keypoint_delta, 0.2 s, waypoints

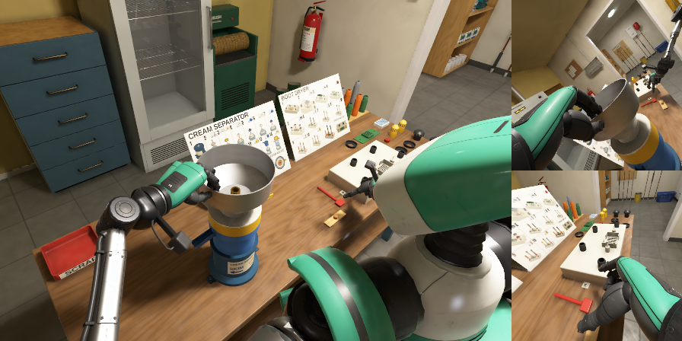R 404 745 818, -45 75 49, 74 0 68, 71, tips 15 -12 123, 15 104 124, 6 44 75, -10 40 66, -22 39 59. L -73 469 487, 31 78 54, -46 62 -63, 0, tips 15 -40 124, 24 -54 125, 6 -56 125, -10 -43 56, -22 -42 51. Camera 1586, 4 64 77, 100 -6 0

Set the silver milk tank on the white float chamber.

R501515500506501505493501493t500508501i500492501m500500500r500500500l500500499 L500500500499503498503497503t501497499i499503499m500502499r500501500l501500500
